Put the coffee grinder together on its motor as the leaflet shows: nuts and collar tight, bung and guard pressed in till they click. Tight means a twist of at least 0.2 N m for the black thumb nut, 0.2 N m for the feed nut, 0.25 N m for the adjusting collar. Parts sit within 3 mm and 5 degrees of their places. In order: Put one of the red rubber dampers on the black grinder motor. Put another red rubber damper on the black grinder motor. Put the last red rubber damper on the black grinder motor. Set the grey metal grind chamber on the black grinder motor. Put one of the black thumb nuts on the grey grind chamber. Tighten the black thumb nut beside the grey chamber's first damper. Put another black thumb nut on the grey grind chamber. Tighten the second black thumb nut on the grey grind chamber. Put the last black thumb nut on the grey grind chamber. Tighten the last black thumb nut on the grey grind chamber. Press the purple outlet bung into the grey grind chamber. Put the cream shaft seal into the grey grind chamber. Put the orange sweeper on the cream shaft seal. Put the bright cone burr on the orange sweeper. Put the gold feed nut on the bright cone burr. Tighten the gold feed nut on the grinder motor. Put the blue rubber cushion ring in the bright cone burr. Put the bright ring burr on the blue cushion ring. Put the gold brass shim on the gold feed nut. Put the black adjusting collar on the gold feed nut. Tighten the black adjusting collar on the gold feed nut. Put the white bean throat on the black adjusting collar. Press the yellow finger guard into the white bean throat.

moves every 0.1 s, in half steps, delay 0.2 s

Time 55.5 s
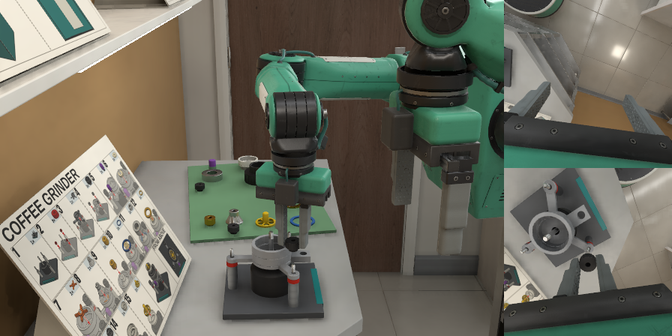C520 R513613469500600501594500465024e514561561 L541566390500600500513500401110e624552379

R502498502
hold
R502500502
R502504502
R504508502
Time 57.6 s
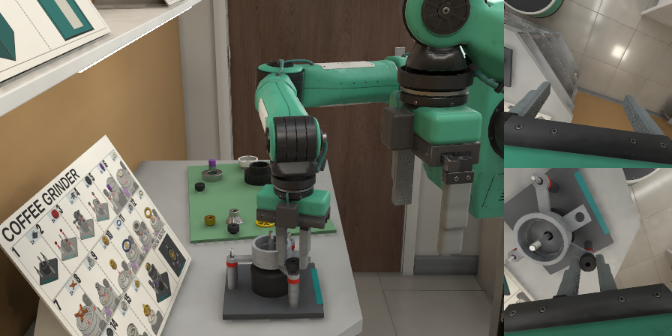C520 R513621469500600501594500465024e514565561 L542566390500600500513500401110e624552379

hold
R502504502500548500490
R502504502500594500500
R502504502500618500500
R502504502500620502500
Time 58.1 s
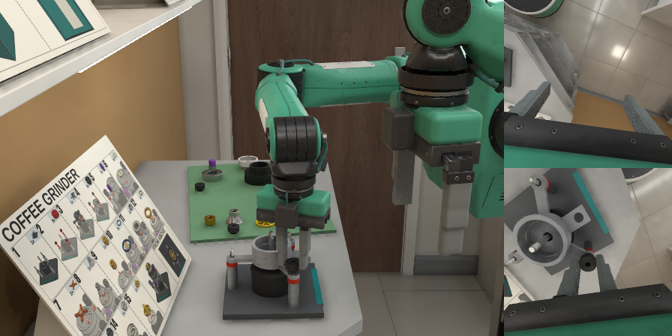C520 R513621469500600501584501446024e514565561 L542566390500600500513500401110e624552379

R502504502500620502500
R502504502498622502500
R504504502498620502500
R504504502500620502500
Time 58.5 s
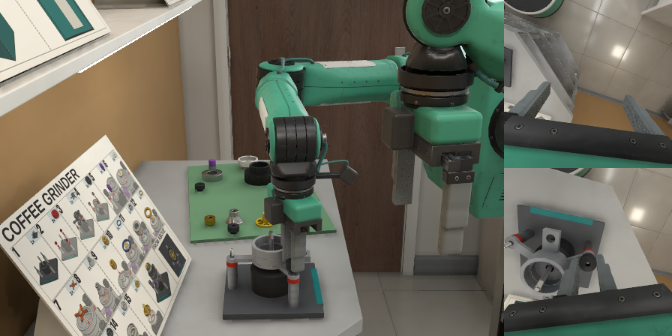C520 R513621469500600501515501401024e514564561 L542566390500600500513500401110e624552379

R504504502500622500500
R504504502498620500500
R504504502498620502500
R504504502500620502500
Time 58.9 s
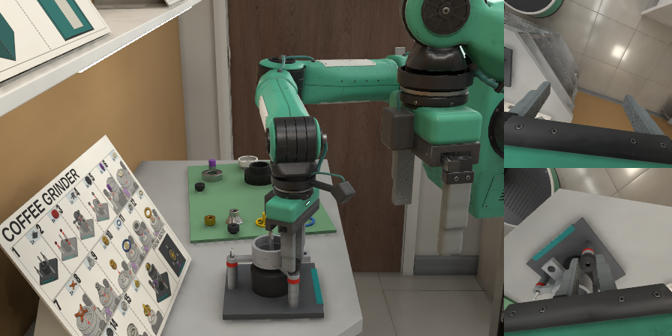C520 R513621469500600501435501424024e514563561 L542566390500600500513500401110e624552379

R504504502500622502500
R504504502500620502500
R504504502498620502500
R504504502498622502500
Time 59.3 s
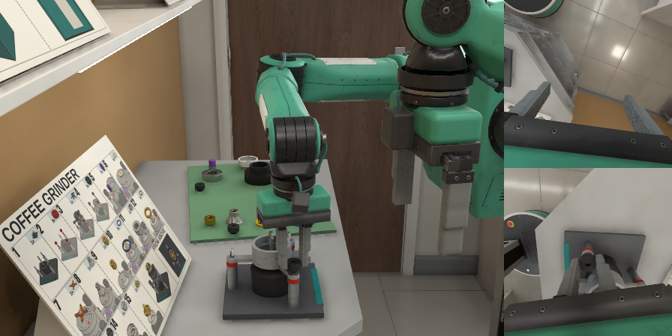C520 R513621469500600501400500499024e514561561 L542566390500600500513500401110e624552379

R504504502500620502500
R504504502500620500500
R504504502500620502500
R504504502500620502500e506482490
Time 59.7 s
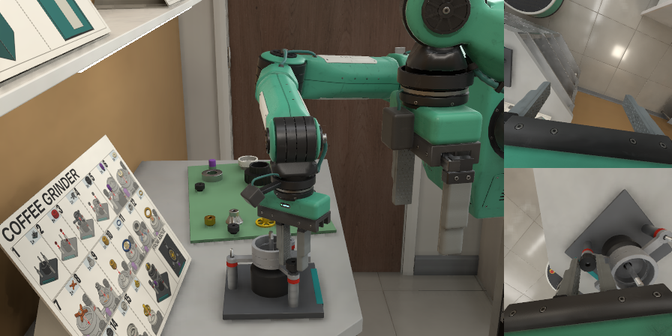C520 R513621469500600501434499575024e514559561 L542566390500600500513500401110e624552379

R504504502500622500500
R504504502500622500500
R504504502500620500500
R504506502500620500500
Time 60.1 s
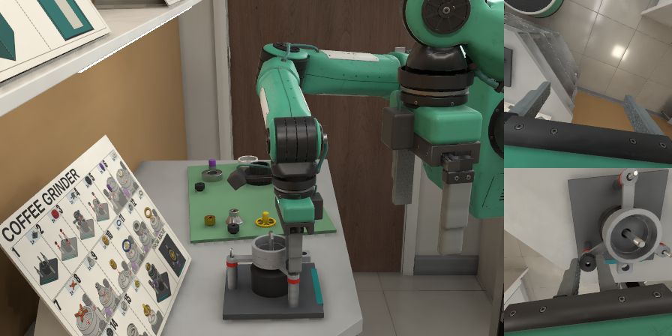C520 R513621469500600501514499599024e515555561 L542566390500600500513500401110e624552379

R504506502500620502500
R504506502500614502500
R504506502500574502500
R504506502500530500500
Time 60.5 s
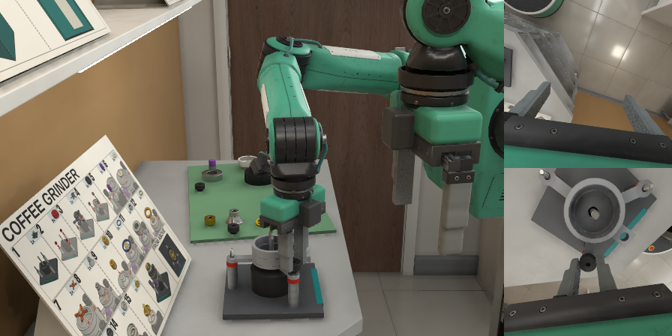C520 R513621469500600501584499555024e516551560 L542566390500600500513500401110e624552379

hold
hold
R504504502500450500514
R504504502500400500508
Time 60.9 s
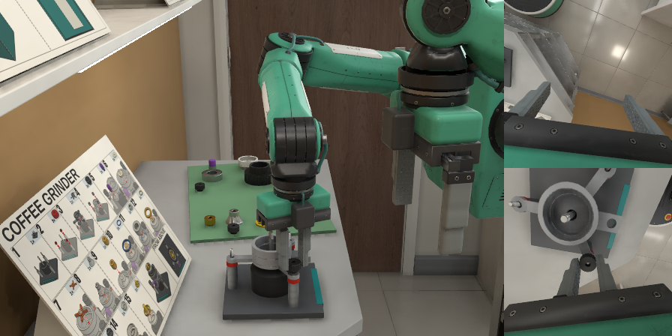C520 R513621469500600501594500535024e516551560 L542566390500600500513500401110e624552379

R502502502500376500500
R500496504500376500500
R502496502500376500500
R502498502502378500500
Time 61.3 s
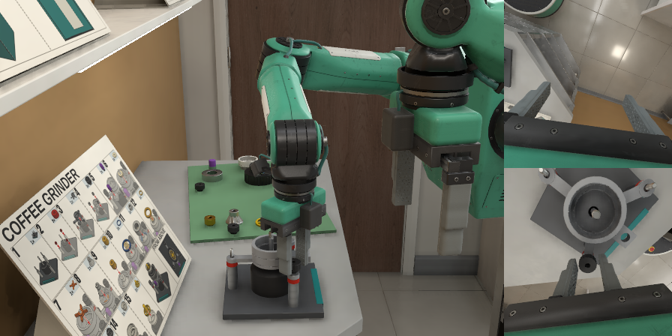C520 R513622469500600501552499586032e515554561 L542566390500600500513500401110e624552379

R502498502502378500500
R502498502500376498500
R502498502500376498500
R502498504500376500500
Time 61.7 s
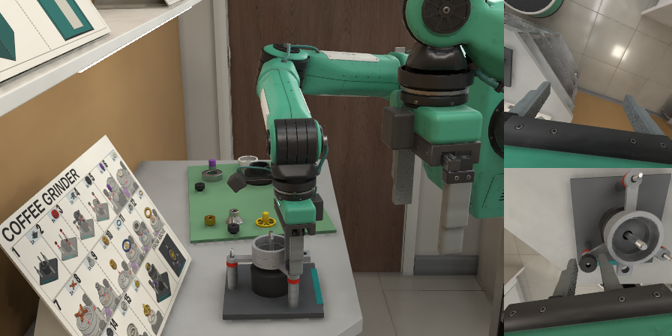C520 R513622469500600501466499594032e515558561 L542566390500600500513500401110e624552379

R502498502500374500500
R502498502500376498500
R502498502500378498500
R502498502500376500500
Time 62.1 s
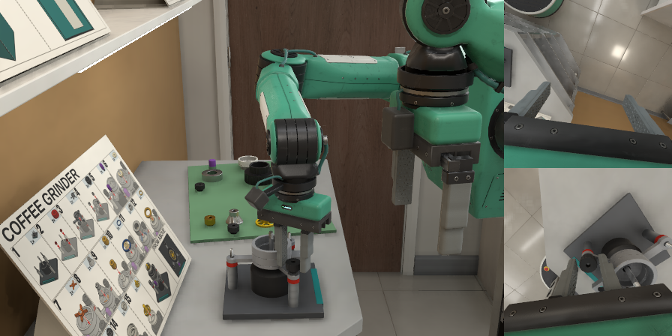C520 R513622469500600501406500533032e514560561 L542566390500600500513500401110e624552379

R502498502500376500500
R502498502500376500500
R502498502500376500500
R502498504500376498500
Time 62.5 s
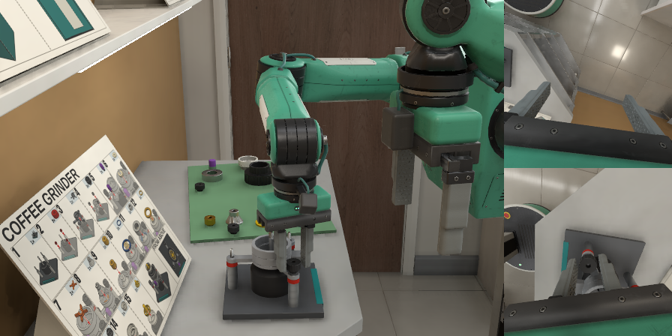C520 R513622469500600501415501448032e514562561 L542566390500600500513500401110e624552379

R502498504502376498500
R502498502500376500500
R502498502500376500500
R502498502500378500500
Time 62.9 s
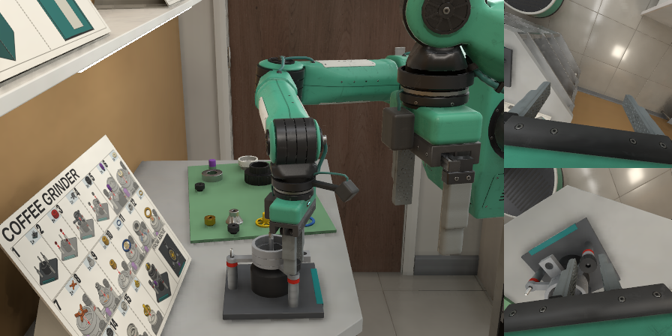C520 R513622469500600501488501401032e514564561 L542566390500600500513500401110e624552379

R502498502502376500500
R502498502500394500468
R502498502500476500500
R502498502500564500500
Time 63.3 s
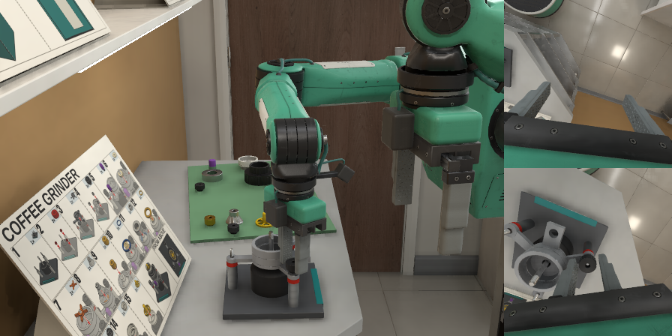C520 R513622469500600501569501427032e514565561 L542566390500600500513500401110e624552379

R502498502500614500500
R502498502500624500500
R502498502498624502500
R502498502498624502500
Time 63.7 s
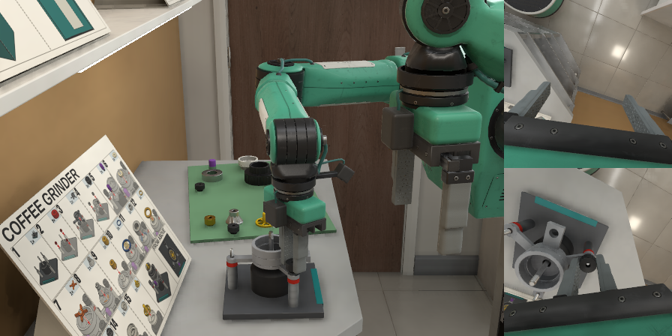C520 R513622469500600501531501405024e514564561 L542566390500600500513500401110e624552379

R502500502500624502500
R502500502498622502500
R502500502498624502500
R502500502498624502500
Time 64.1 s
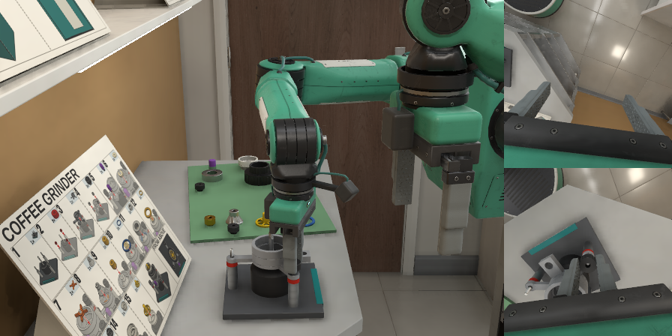C520 R513622469500600502446501416024e514563561 L542566390500600500513500401110e624552379

R502500502498624502500
R502500502498624502500
R502500502500624502500
R502500502500624502500
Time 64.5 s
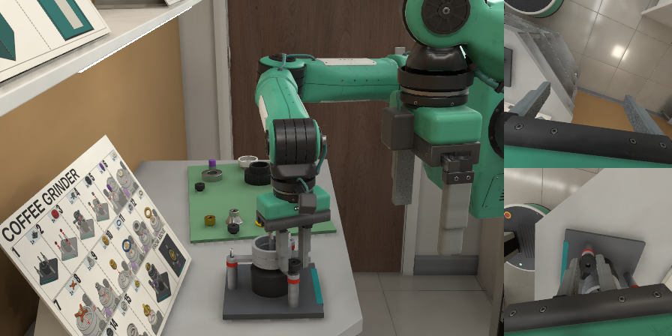C520 R513622469501600501401501489024e514561561 L542566390500600500513500401110e624552379

R502500502500624502500
R504500502500624502500
R504500502500624502500
R504500502500624502500
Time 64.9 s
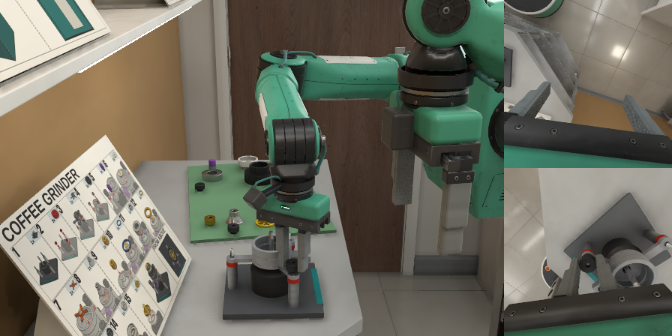C520 R513622469501600501429500571024e514559561 L542566390500600500513500401110e624552379

R504500502500624502500
R504500502502624502500
R504500502500624502500
R504500502500624500500
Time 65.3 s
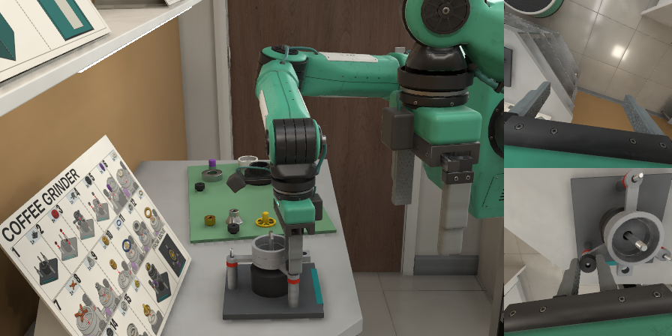C520 R513622469500600501510499600024e515556561 L542566390500600500513500401110e624552379

R504500502500624500500
R504500502500616500500
R504500502500574500500
hold
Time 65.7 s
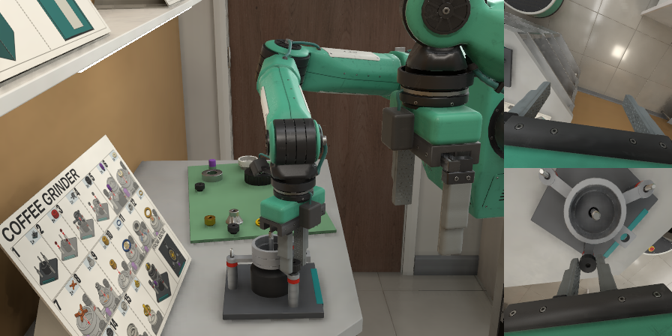C520 R513622469500600501584499555024e516553560 L542566390500600500513500401110e624552379

hold
R504500502500500500500
hold
R502498502
hold
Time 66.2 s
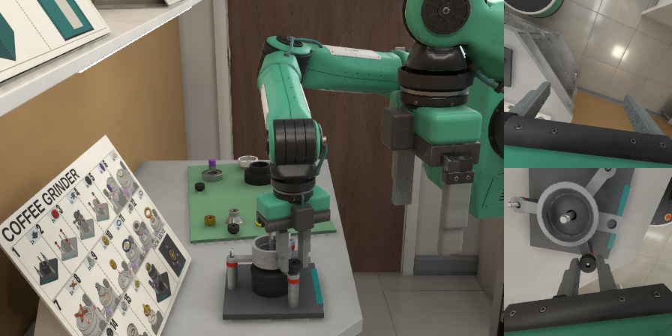C520 R513622469500600501594499535024e516552560 L542566390500600500513500401110e624552379

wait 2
R502498502500450500515
R504500502500400500508
R504500502500376500500
R502498502500376500500
R500498502500378500500
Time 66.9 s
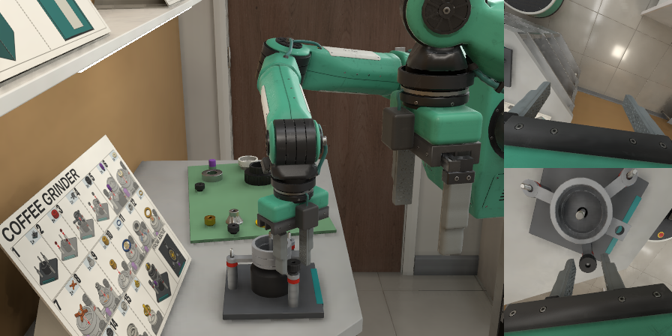C520 R513622469500600501569499572032e515555561 L542566390500600500513500401110e624552379

R502498502500376500500
R502498502500378500500
R502498504500378498500
R500498504502376500500
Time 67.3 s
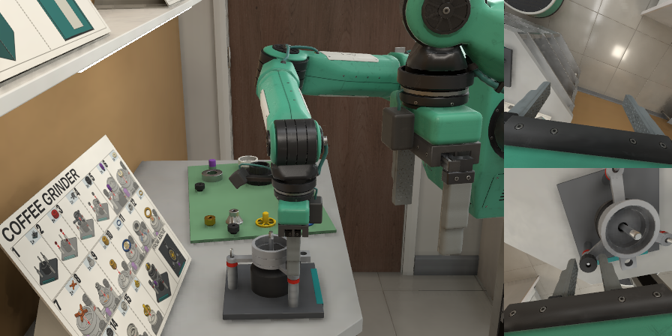C520 R513622469500600501488499599032e515558561 L542566390500600500513500401110e624552379

R502498502500376500500
R504498500500376500500
R502498502500376498500
R502498502500378500500
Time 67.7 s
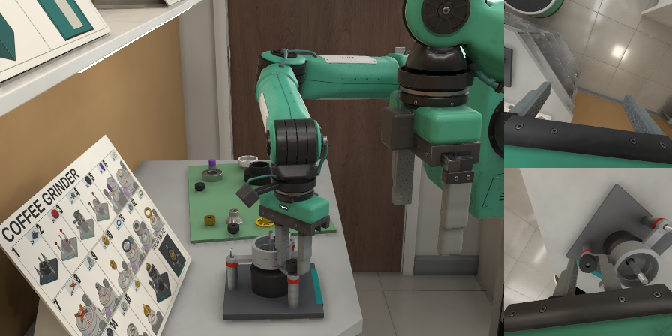C520 R513622469500600501415500553032e514560561 L542566390500600500513500401110e624552379

R500498504500376500500
R502498504500378500500
R502498502500378498500
R502498502502378498500
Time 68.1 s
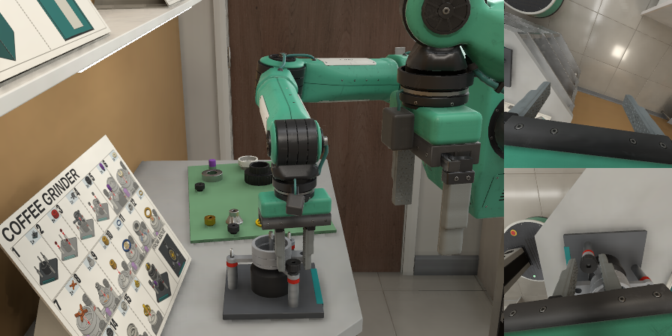C520 R513622469500600501406500467032e514562562 L542566390500600500513500401110e624552379

R502498502502376500500
R502498502500376500500
R502498502500376500500
R502498502500378500500
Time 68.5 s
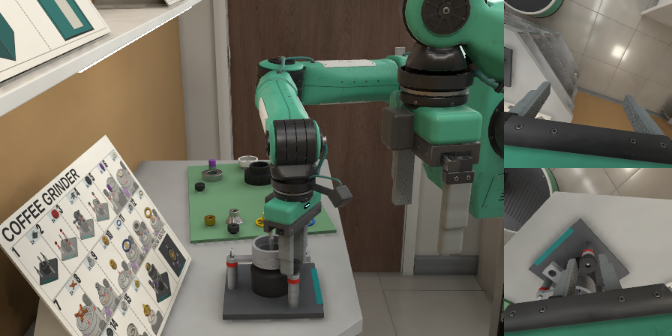C520 R513622469500600501466501406032e514564561 L542566390500600500513500401110e624552379

R502498502500376498500
R502498502500376498500
R502498502500392500467
R502498502500476500500
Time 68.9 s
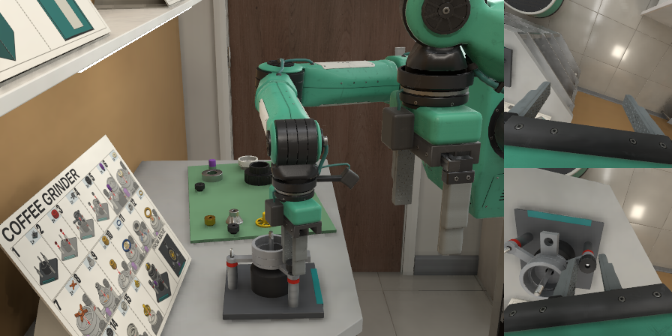C520 R513622469500600501552501414032e514565561 L542566390500600500513500401110e624552379

R502498502500566500500
R504498502500614502500
R504498502500622502500
R504498502500622502500
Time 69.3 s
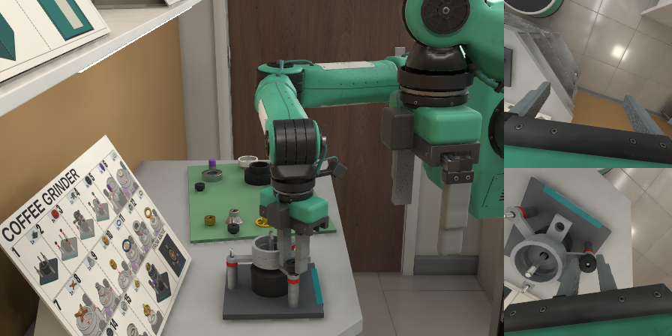C520 R513622469500600501551501414025e514565561 L542566390500600500513500401110e624552379

R504498502500626500500
R504498502500624500500
R504498502500622502500
R504498502500622502500
